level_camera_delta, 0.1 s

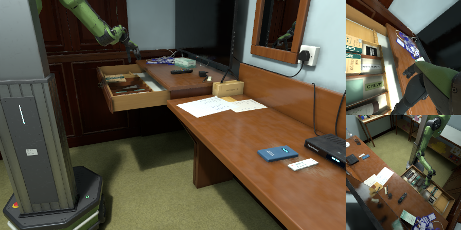R -273 320 1747, 23 96 -14, 46 2 89, 96, tips 15 -9 124, 24 104 125, 7 103 126, -10 40 66. Base. Camera 1226, 0 39 92, 100 0 0

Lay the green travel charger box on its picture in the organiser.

R504494504500492496500t500500500i500499500m500500500r500500500 B500500500
